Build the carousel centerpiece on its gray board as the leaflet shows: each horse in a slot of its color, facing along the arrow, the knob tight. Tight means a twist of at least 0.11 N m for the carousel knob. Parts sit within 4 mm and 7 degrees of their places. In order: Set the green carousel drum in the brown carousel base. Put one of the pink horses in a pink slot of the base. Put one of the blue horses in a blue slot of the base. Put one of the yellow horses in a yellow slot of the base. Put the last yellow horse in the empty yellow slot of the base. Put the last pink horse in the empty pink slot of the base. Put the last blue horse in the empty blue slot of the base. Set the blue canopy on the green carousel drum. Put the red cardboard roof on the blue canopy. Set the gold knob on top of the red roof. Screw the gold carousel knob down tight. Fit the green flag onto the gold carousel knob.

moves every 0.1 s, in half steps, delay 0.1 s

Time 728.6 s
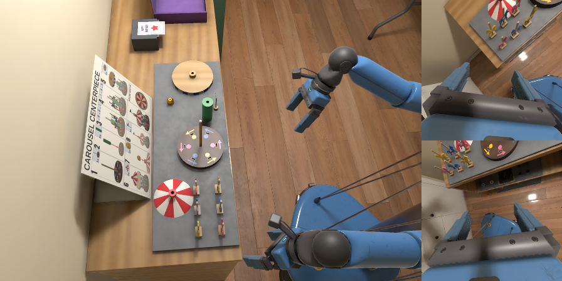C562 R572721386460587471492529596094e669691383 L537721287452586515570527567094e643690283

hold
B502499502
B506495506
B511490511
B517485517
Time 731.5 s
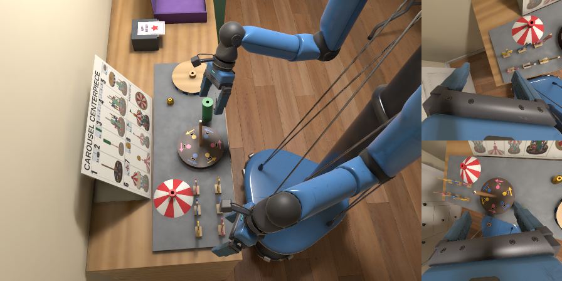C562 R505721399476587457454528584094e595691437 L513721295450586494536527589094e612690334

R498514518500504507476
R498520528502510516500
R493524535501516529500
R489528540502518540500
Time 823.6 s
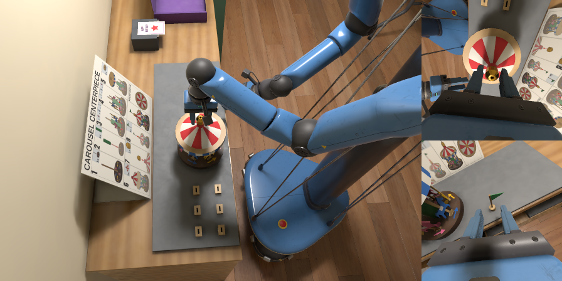C562 R520757426423563513522507597040e625683456 L498722384500600500401500485037e566681348

L500500500500386500500
L500500500500386500500
L500498500500384500500
L500498500500384500500
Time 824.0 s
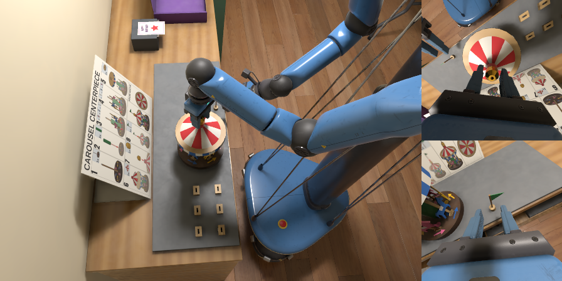C562 R520757426423563513522507597040e625683456 L497722384500600500449500414037e566681348

L500500500500384500500
L500500500500386500500
L500500500500386500500
L500500500500384500500
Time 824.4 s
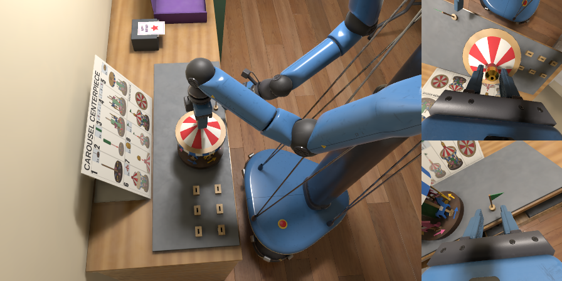C562 R520757426423563513522507597040e625683456 L497722384500600500535500406037e566681348

L500498500500384500500
L500498500500384500500
L500500500500386500500
L500500500500386500500
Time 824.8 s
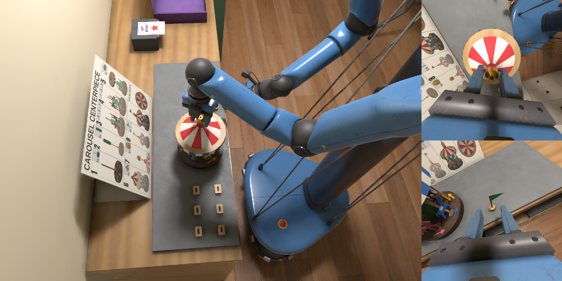C562 R520757426423563513522507597040e625683456 L497722384501600500595499468037e566681348

L502500499500384500500
L502500499500384500500
L500500500500392500463
L500498500498434501500
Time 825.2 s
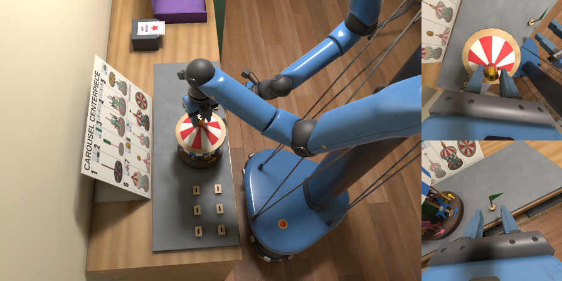C562 R520757426423563513522507597040e625683456 L498722384501600500585499552037e566681348

L500498500498478501500
hold
hold
hold
L500500500500508500500
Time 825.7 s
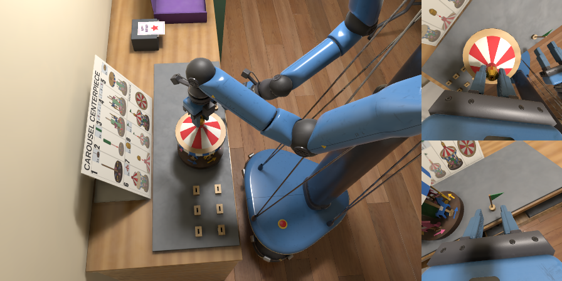C562 R520757426423563513522507597040e625683456 L497722384500600500573500568027e566681348

L500500500500548500500
L500500500500592500500
L500500500500610500500
L500500500500612500500
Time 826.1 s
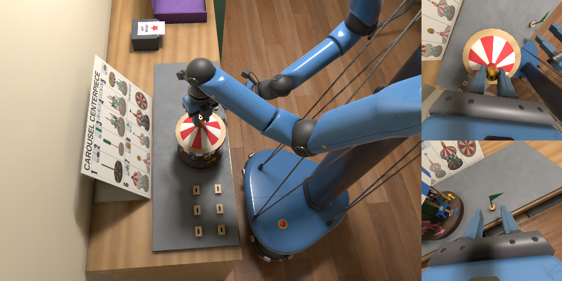C562 R520757426423563513522507597040e625683456 L497722384500600500593500537027e566681348

L500500500500612500500
L500500500500612500500
L500500500500612500500
L500500500500612500500
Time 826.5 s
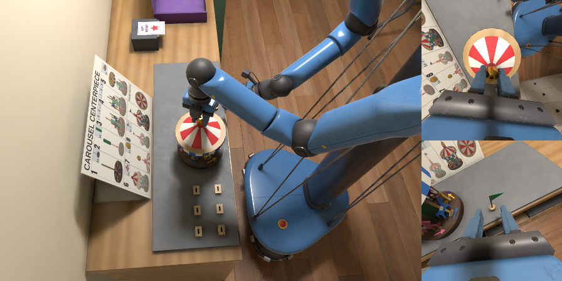C562 R520757426423563513522507597040e625683456 L497722384500600500589500454027e566681348

L500500500500612500500
L500500500500612500500
L500500500500612500500
L500500500500614500500
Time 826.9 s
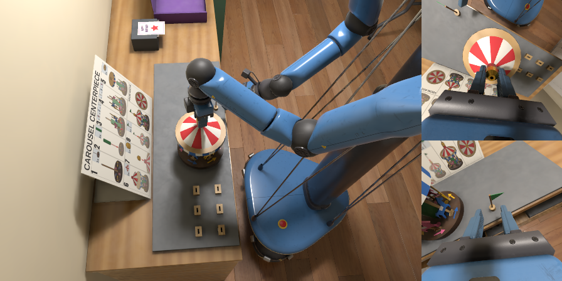C562 R520757426423563513522507597040e625683456 L497722384500600500523500403027e566681348

L500500500500614500500
L500500500500612500500
L500500500500612500500
L500500500500612500500
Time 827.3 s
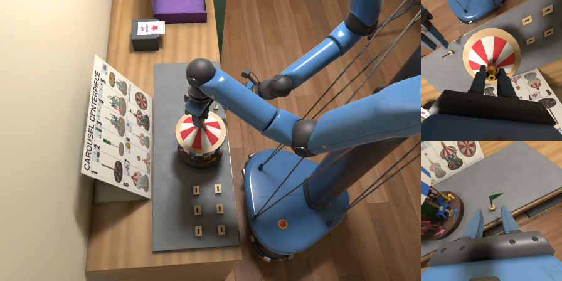C562 R520757426423563513522507597040e625683456 L497722384500600500440500420027e566681348

L500500500500612500500
L500500500500612500500
L500500500500612500500
L500500500500612500500
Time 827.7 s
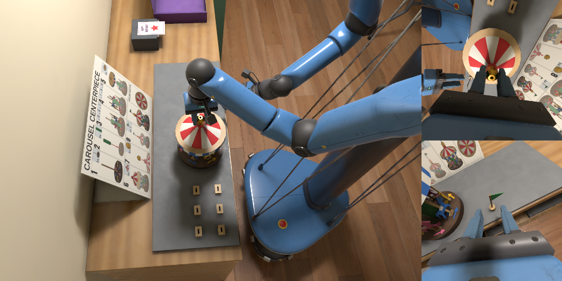C562 R520757426423563513522507597040e625683456 L497722384500600500400500493027e566681348

L500500500500614500500
L500500500500614500500
L500500500500612500500
L500500500500612500500
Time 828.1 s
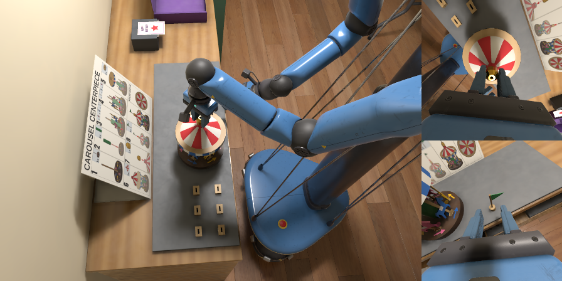C562 R520757426423563513522507597040e625683456 L497722384500600500430500572027e566681348

L500500500500612500500
L500500500500608500510
L500500500500580500500
L500500500500548500500
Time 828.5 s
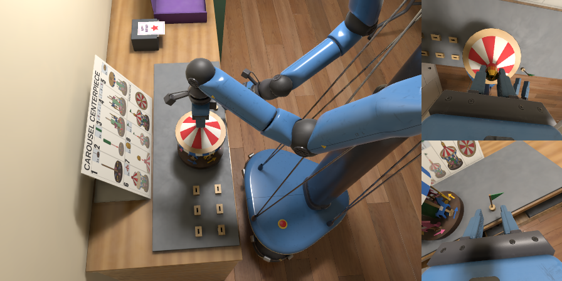C562 R520757426423563513522507597040e625683456 L497722384500600500507500600027e566681348

L500500500500524500500
hold
hold
hold
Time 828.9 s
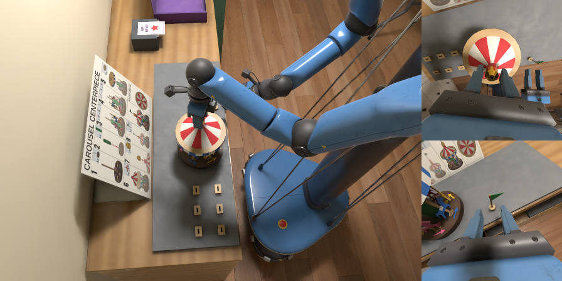C562 R520757426423563513522507597040e625683456 L497722384500600500530500595037e566681348

hold
L501500502500450500500
L501500502500402500500
L500500500500386500500
L500500500500384500500
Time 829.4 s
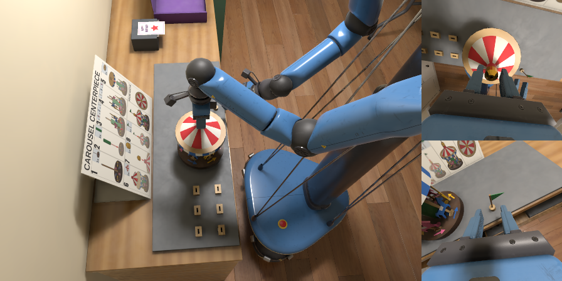C562 R520757426423563513522507597040e625683456 L498722384500600500483500599037e566681348

L500500500500384500500
L500498500500384500500
L502498499500384500500
L502500499500386500500
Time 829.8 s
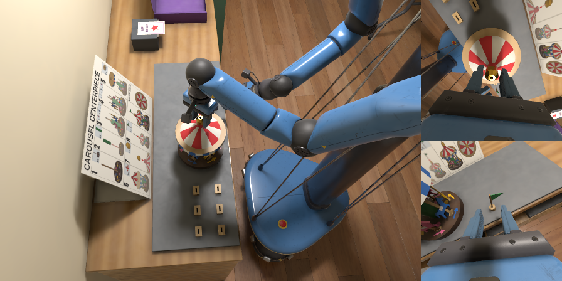C562 R520757426423563513522507597040e625683456 L497722384500600500413500548037e566681348

L500500500500386500500
L500500500500384500500
L500500500500384500500
L500500500500386500500
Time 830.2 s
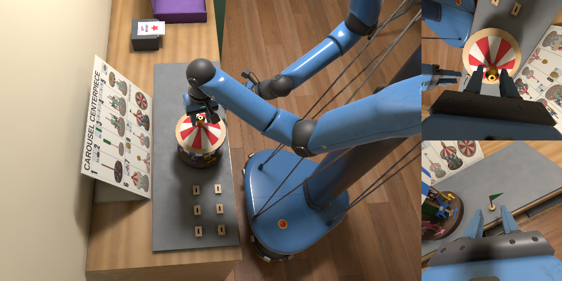C562 R520757426423563513522507597040e625683456 L498722384500600500407500463037e567681348

L500500500500386500500
L500498500500384500500
L500498500500384500500
L500500500502384499500
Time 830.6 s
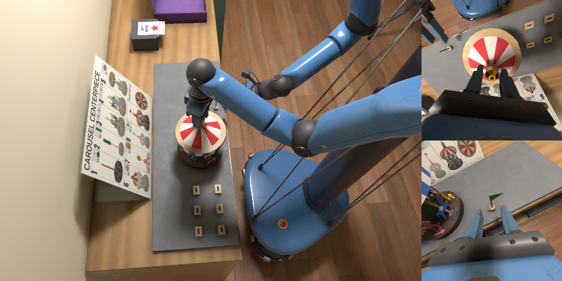C562 R520757426423563513522507597040e625683456 L497722384500600500470500405037e567681348

L500500500502386499500
L500500500500386500500
L500500500500384500500
L502500499500384500500
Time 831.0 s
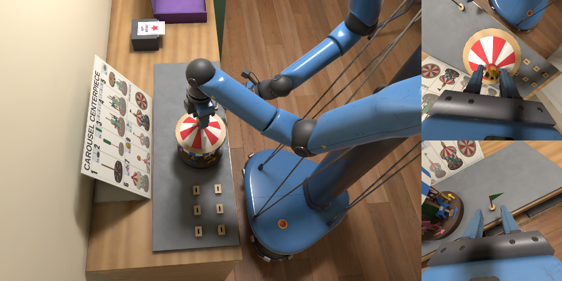C562 R520757426423563513522507597040e625683456 L497722384500600500555500416037e566681348

L502498499500386500500
L500498500500386500500
L500500500500384500500
L500500500500384500500
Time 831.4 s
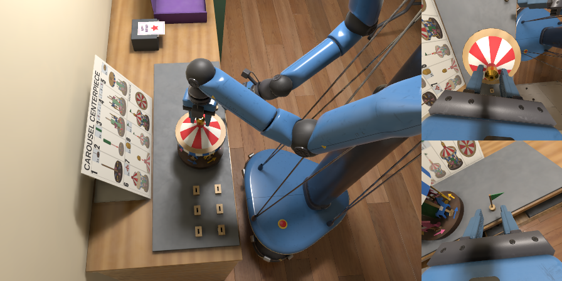C562 R520757426423563513522507597040e625683456 L497722384500600500599500489037e566681348

L500500500500384500500
L500500500500392500463
L500500500500434500500
L500498500500478500500
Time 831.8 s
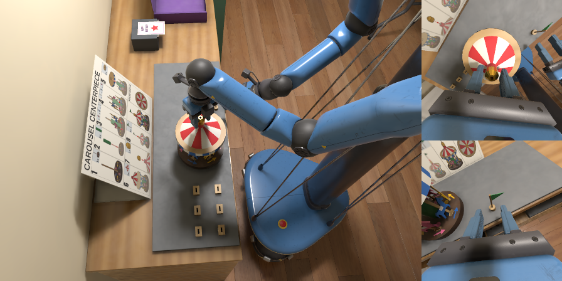C562 R520757426423563513522507597040e625683456 L497722384500600500576500565037e566681348

hold
hold
hold
hold
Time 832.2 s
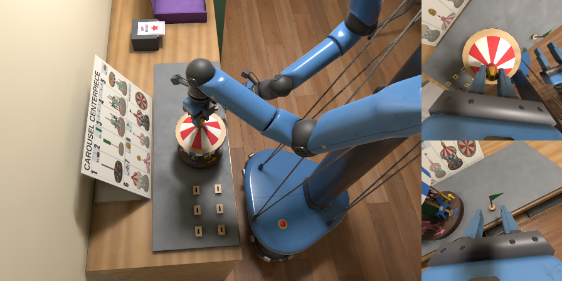C562 R520757426423563513522507597040e625683456 L497722384500600500574500568027e566681348

hold
L500500500500508500500
L500500500500548500500
L500500500500590500500
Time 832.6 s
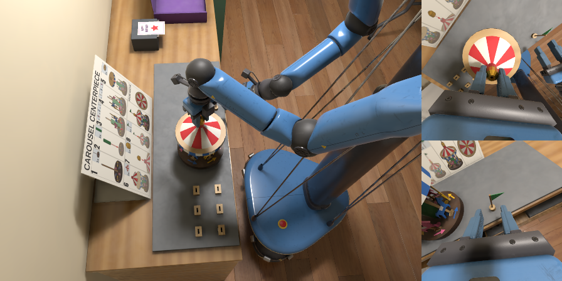C562 R520757426423563513522507597040e625683456 L497722384500600500578500562027e566681348

L500500500500608500500
L500500500500612500500
L500500500500614500500
L500500500500614500500
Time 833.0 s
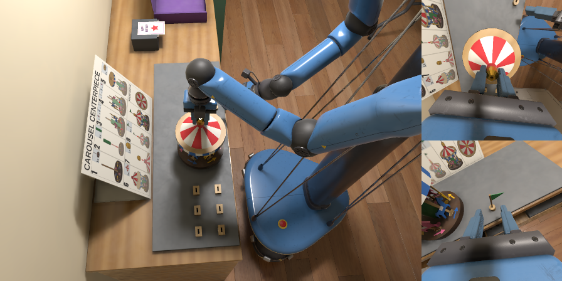C562 R520757426423563513522507597040e625683456 L497722384500600500599500485027e566681348

L500500500500612500500
L500500500500612500500
L500500500500614500500
L500500500500612500500
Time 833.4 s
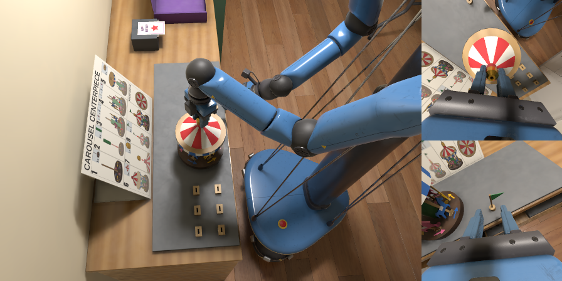C562 R520757426423563513522507597040e625683456 L497722384500600500552500415027e566681348

L500500500500612500500
L500500500500612500500
L500500500500612500500
L500500500500614500500
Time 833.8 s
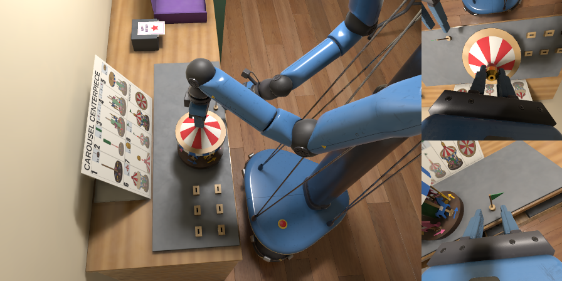C562 R520757426423563513522507597040e625683456 L497722384500600500469500405027e566681348

L500500500500614500500
L500500500500612500500
L500500500500612500500
L501500502500612500500
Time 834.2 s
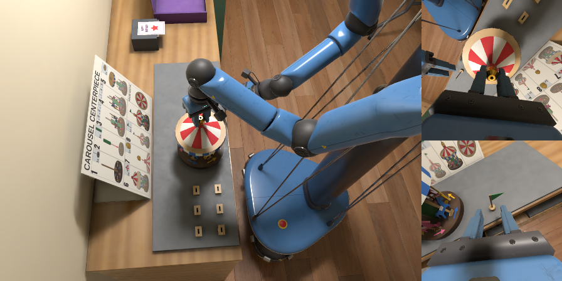C562 R520757426423563513522507597040e625683456 L497722384500600500407500462027e567681348

L501500502500612500500
L500500500500612500500
L500500500500612500500
L500500500500612500500
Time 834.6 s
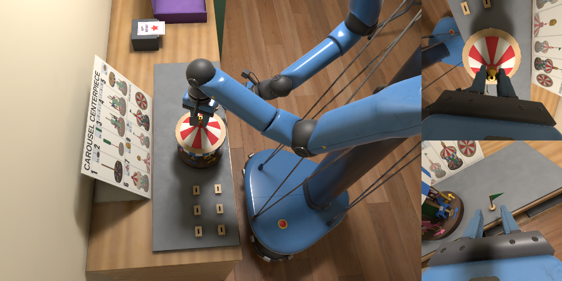C562 R520757426423563513522507597040e625683456 L497722384500600500411500545027e567681348

L500500500500614500500
L500500500500614500500
L501500502500612500500
L501500502500606500510
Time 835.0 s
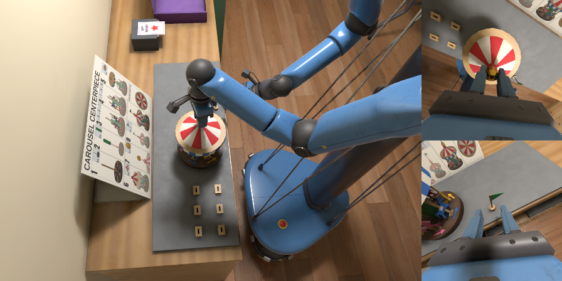C562 R520757426423563513522507597040e625683456 L497722384500600500477500597027e566681348

L500500500500580500500
L500500500500550500500
L500500500500524500500
hold
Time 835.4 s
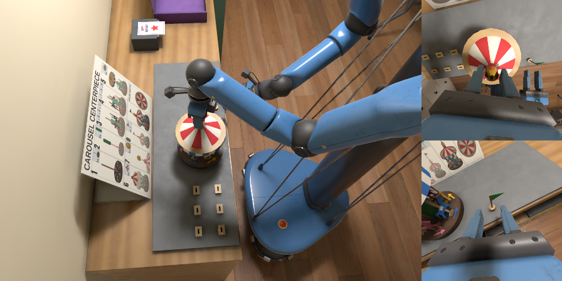C562 R520757426423563513522507597040e625683456 L497722384500600500529500596037e566681348

hold
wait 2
L501500502500452500500
L501500502500402500500
L500500500500388500500
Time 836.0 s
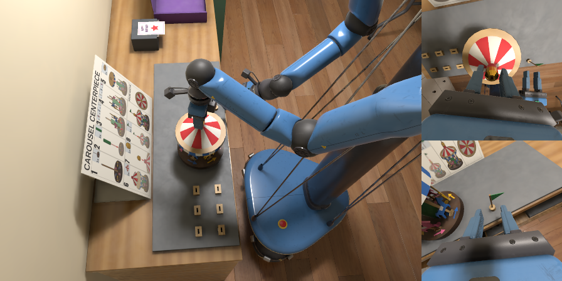C562 R520757426423563513522507597040e625683456 L497722384500600500516500599037e566681348

L500498500500386500500
L502498499500386500500
L502500499500386500500
L500500500500386500500
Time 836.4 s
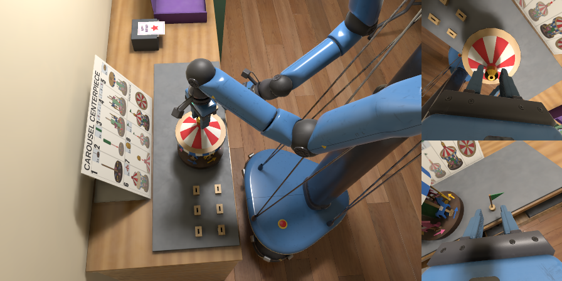C562 R520757426423563513522507597040e625683456 L497722384500600500435500576037e567681348

L500500500500386500500
L500500500500388500500
L500500500500388500500
L500500500502386499500
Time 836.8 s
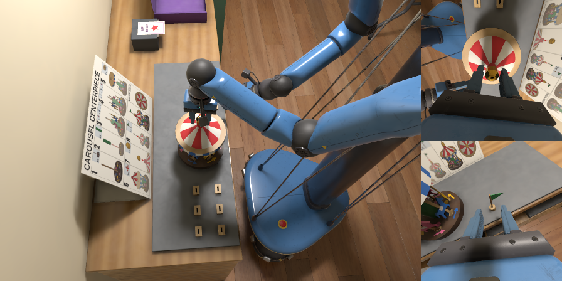C562 R520757426423563513522507597040e625683456 L497722384500600500400500499037e567681348

L500500500502386499500
L500500500499386498500
L500498500499386498500
L500498500500388500500
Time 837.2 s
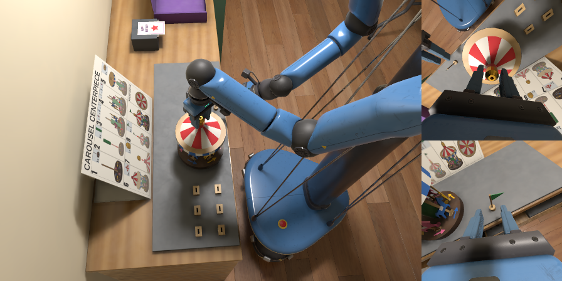C562 R520757426423563513522507597040e625683456 L497722384500600500437500422037e566681348

L500498500501388502500
L500500500500386500500
L502500499500386500500
L500500500500386500500
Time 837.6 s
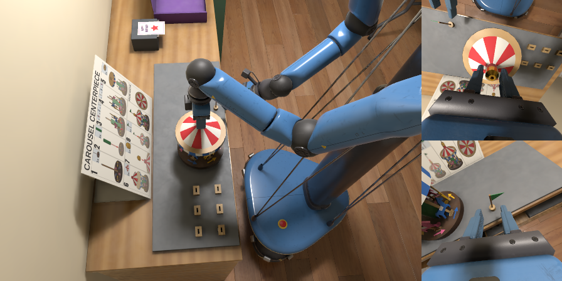C562 R520757426423563513522507597040e625683456 L497722384500600500519500402037e566681348

L500500500500386500500
L500500500500386500500
L500498500500388500500
L500498500500388500500
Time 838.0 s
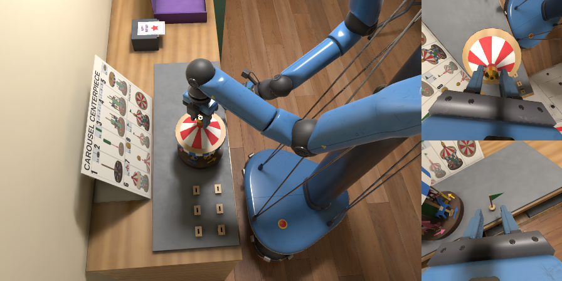C562 R520757426423563513522507597040e625683456 L497722384500600500587500452037e566681348

L500500500500394500463
L500500500500434500500
L500500500500478500500
hold
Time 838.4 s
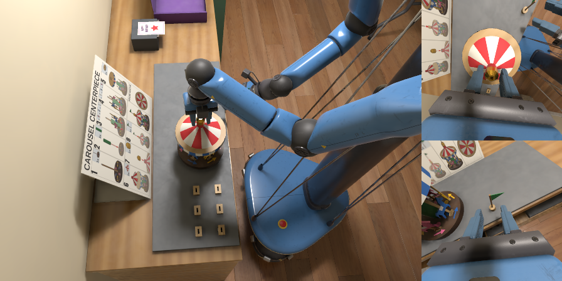C562 R520757426423563513522507597040e625683456 L497722384500600500598500520037e566681348

hold
hold
L500498500500508500500
L500500500501546502500
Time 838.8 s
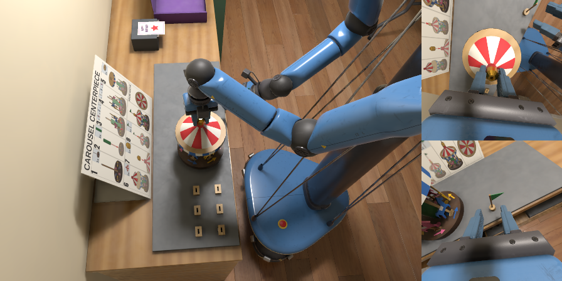C562 R520757426423563513522507597040e625683456 L497722384500600500598500522027e566681348

L500500500501586502500
L500500500500602500500
L500502500500606500500
L500502500500606500500
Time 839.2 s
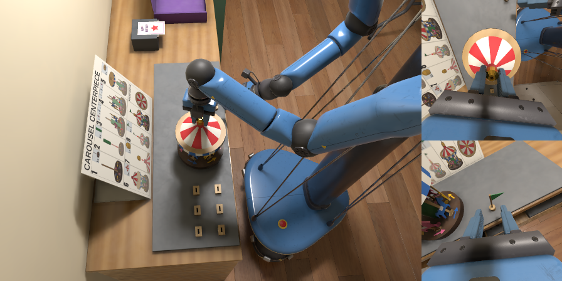C562 R520757426423563513522507597040e625683456 L497722384500600500595500468027e566681348

L500504500500606500500
L500504500500606500500
L500506500501606502500
L500506500501608502500
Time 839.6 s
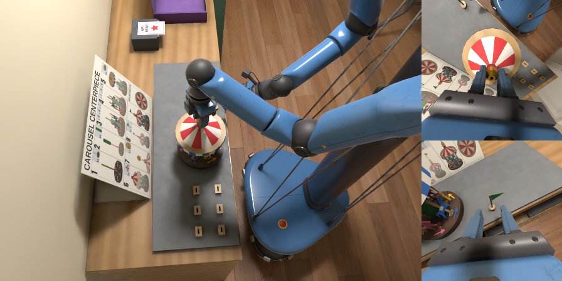C562 R520757426423563513522507597040e625683456 L498722384500600500542500409027e566681348

L500508500500608500500
L500508500500606500500
L500508500500606500500
L500508500500606500500
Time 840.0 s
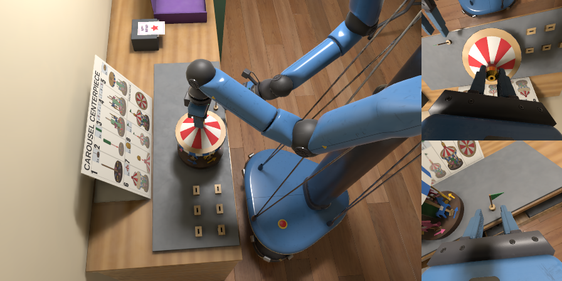C562 R520757426423563513522507597040e625683456 L497722384500600500462500407027e567681348

L500508500500606500500
L500508500500608500500
L500508500500606500500
L501508502500606500500
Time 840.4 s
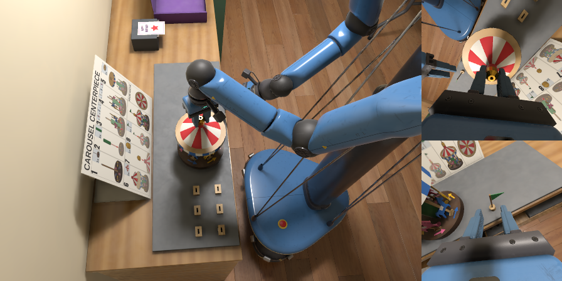C562 R520757426423563513522507597040e625683456 L497723384500600501406500465027e567681348

L501508502500608500500
L501508502500608500500
L501508502500604500500
L501508502500600500500
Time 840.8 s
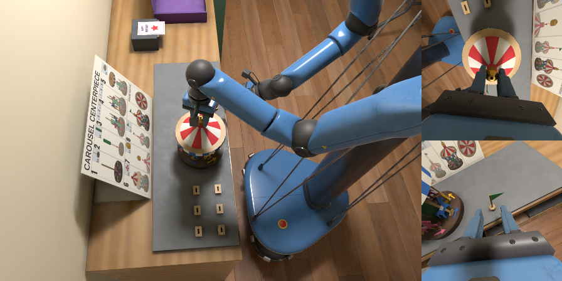C562 R520757426423563513522507597040e625683456 L497723384500600500410500544027e566681348

L501508502500594500500
L501508502500586500500
L501508502500578500500
L501508502500572500500
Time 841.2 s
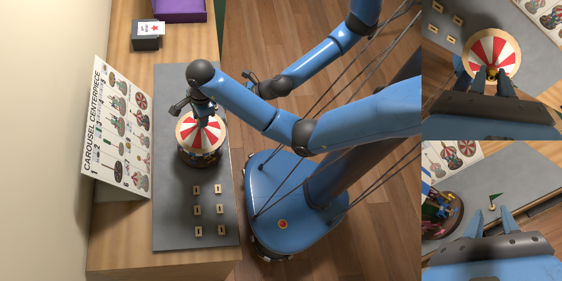C562 R520757426423563513522507597040e625683456 L497723384500600500462500592027e566681348

L501508502500566500500
L500508500500554500500
L500506500500544500500
L501506502500528500500
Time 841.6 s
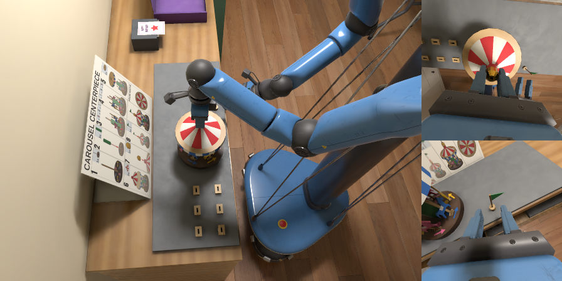C562 R520757426423563513522507597040e625683456 L497723384500600500508500600027e566681348

hold
hold
L503500500
L503496500502500499510
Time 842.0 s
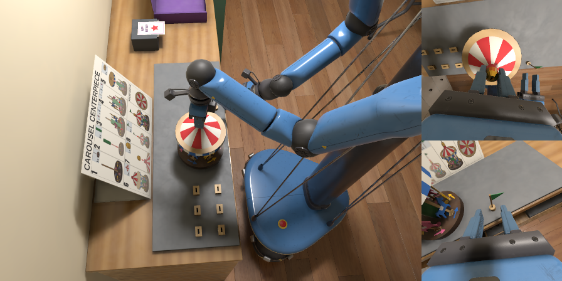C562 R520757426423563513522507597040e625683456 L497723384500600500520500598027e567681348

hold
L500496500
L500496500500500500500
hold
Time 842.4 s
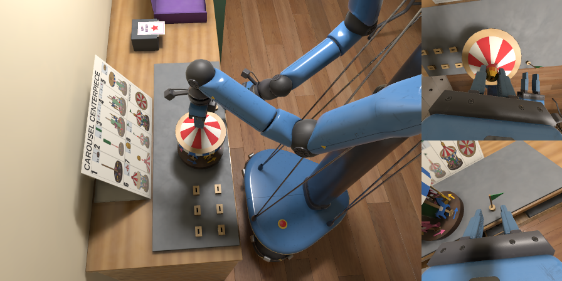C562 R519757427423563513522507597040e625683456 L497723384500600500520500598027e567681348

hold
L500500500500494500500
L500500500500470500500
L500500500500446500500
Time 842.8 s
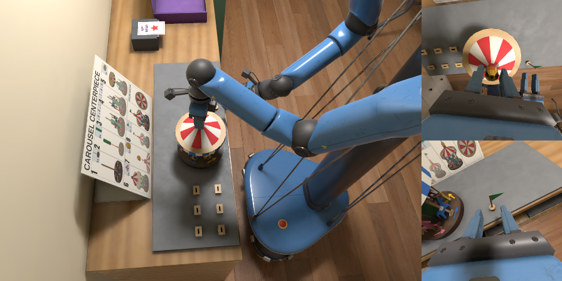C562 R520757426423563513522507597040e625683456 L497722384500600500519500598037e567681348

L502500499500434500500
L502500499500438500463
L500500500500462500500
hold
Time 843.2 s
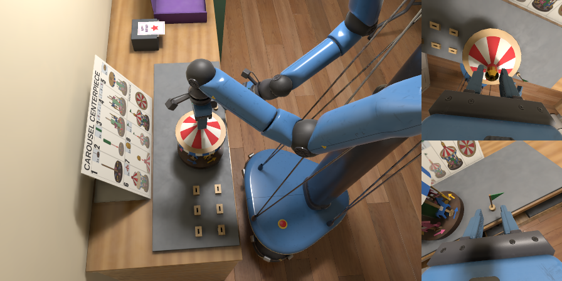C562 R520757426423563513522507597040e625683456 L497722384500600500474500597037e567681348

L500500500500498500500
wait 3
L500504500
L500508500500504500500
L500508500500528500500
